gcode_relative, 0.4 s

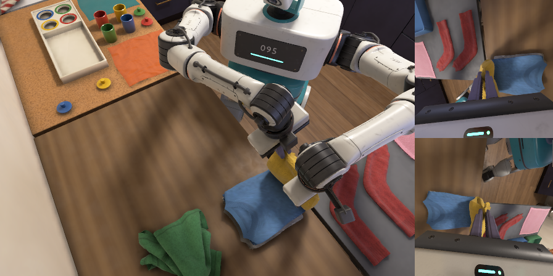R 408 129 169, -24 24 -94, -76 55 34, 9. L 477 223 147, -27 20 -94, 76 -56 -34, 8. Base. Camera 799 77 808, -48 -20 -86, -38 93 -1

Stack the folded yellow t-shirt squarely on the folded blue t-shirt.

T1 G91 G1 X24.3 Y-17.9 Z-10.1 A0.6 B0.7 C0.1 S5.3
T2 G91 G1 X18.3 Y-13.8 Z-7.3 A0.2 B0.2 C0.0 S5.0
